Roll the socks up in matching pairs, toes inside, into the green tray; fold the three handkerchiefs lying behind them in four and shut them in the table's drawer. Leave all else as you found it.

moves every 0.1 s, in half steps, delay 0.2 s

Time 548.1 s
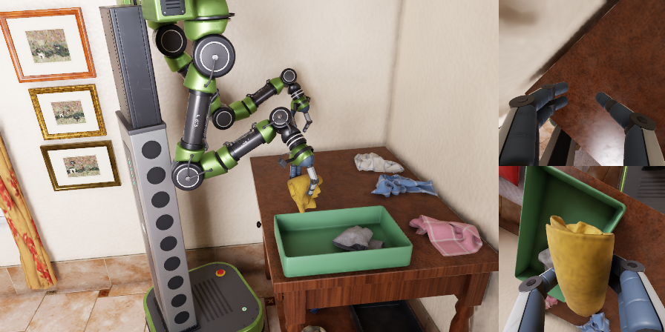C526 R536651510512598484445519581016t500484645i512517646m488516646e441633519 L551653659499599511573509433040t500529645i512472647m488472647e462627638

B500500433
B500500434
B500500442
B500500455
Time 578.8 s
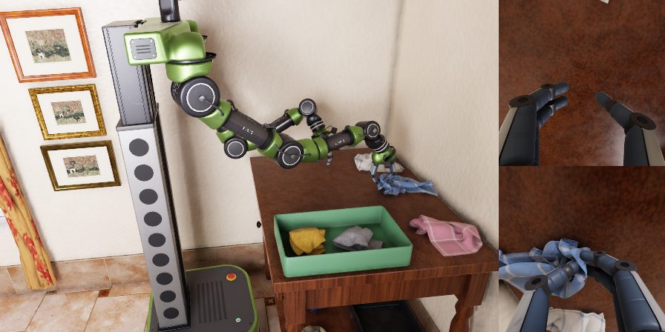C526 R621682576503600503400503505000t500494642i512505643m488505643e521629541 L570675616517598509540501408040t500529645i512472647m488472647e475655624

R484428491512500491500 L478482490499520474500
R482428491512502491500 L478480490499520474500
R481428490512502491500 L480482490498520472500
R479428488512502491500 L478482490498520472500
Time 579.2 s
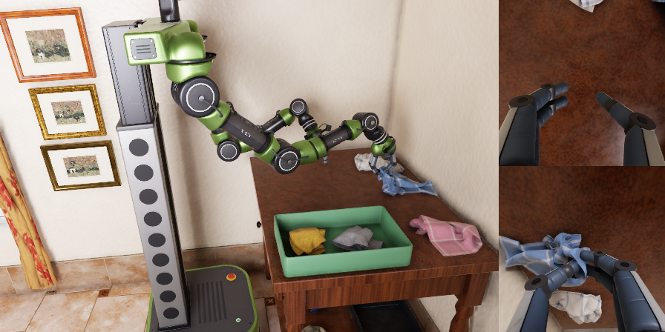C526 R619671575508599509400507506000t500494642i512505644m488505643e518633539 L568672615531595506530496405040t500529645i512472647m488472647e467658624

R479430488512500491500 L478482490499520474500
R477430488512500491500 L478480490499522474500
R477430488512500491500 L478482492499522474500
R475430489512500491500 L478482492499522474500
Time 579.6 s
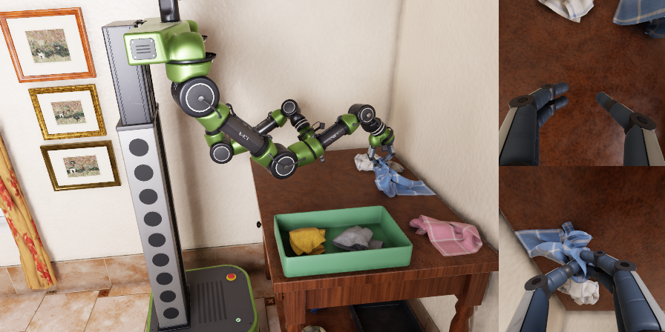C526 R617660574513598515401512507000t500494642i512505644m488505643e516636537 L565669613545589501519491402040t500529645i512472647m488472647e459660624

R476430491512500491500 L480482490498520472500
R476432491512500491500 L480482490498520472500
R476432491511500492500 L480482490498520472500
R476432491511498492500 L478482492499520474500
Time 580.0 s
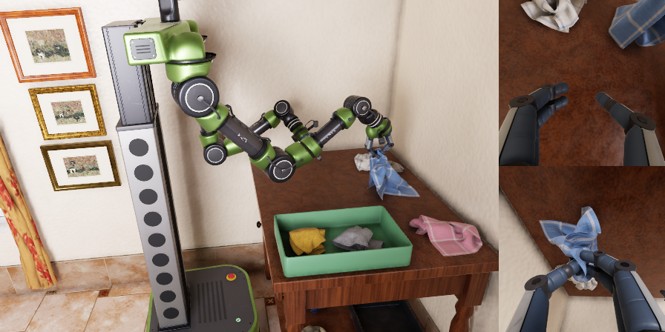C526 R613650572518596522402516508000t500494642i512505644m488505643e514638535 L562667612557582494506489401040t500529645i512472647m488472647e452661624

R474432491511498492500 L478482490499520474500
R474432491511498492500 L480482492499520474500
R472432492511498492500 L480482492499520474500
R470432492511498492500 L480482492499522474500
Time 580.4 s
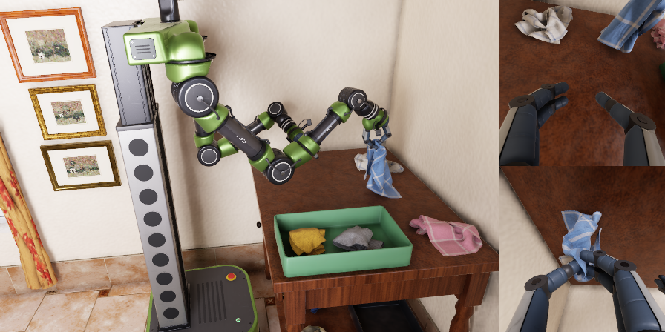C526 R610639571522594528403520509000t500494642i512505644m488505643e513639534 L559664610568572487493488401040t500529645i512472647m488472647e445662624

R470432492511496492500 L478482490499522474500
R468432492511496492500 L480482490498522472500
R468434492511498492500 L480482490496520472500
R468434492511498492500 L480482492496520472500
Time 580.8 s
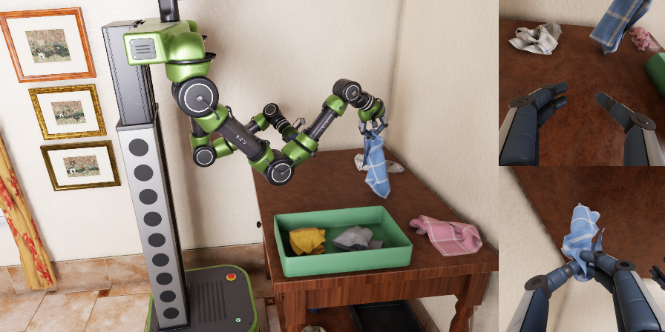C526 R606629570526591533403524509000t500494642i512505644m488505643e513640533 L557661609575562478481489402040t500529645i512472647m488472647e440662623

R467434490511498492500 L480482492499520474500
R465434491509498492500 L480484492499520474500
R466436493509498492500 L480484492499520474500
R468442492509498492500 L482484491499518476500
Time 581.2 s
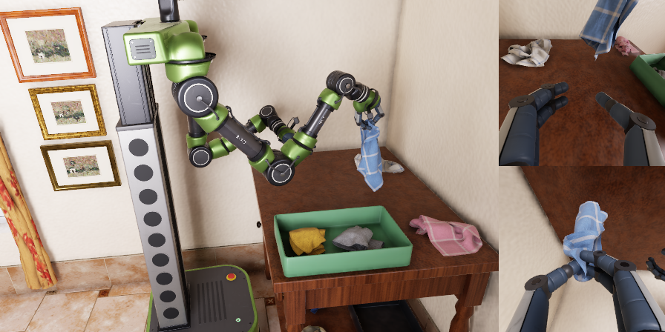C526 R601619569530587538405528509000t500494642i512505644m488505643e514640532 L554658607581550469469492405040t500529645i512472647m488472647e436662622

R470446494509498494500 L482486493498518478500
R472454494507498494500 L484488493498516482500
R474458495507498494500 L487488495499514484500
R479466496 L491490494499510486500
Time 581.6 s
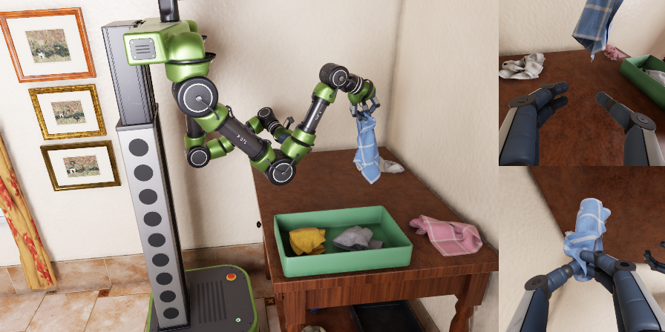C526 R597609568533584543406532510000t500495641i512505644m488505643e515639532 L551655606583539460459496409040t500529645i512472647m488472647e434662621

R483472495505498497500 L491492496500508488500
R487482497
hold
hold
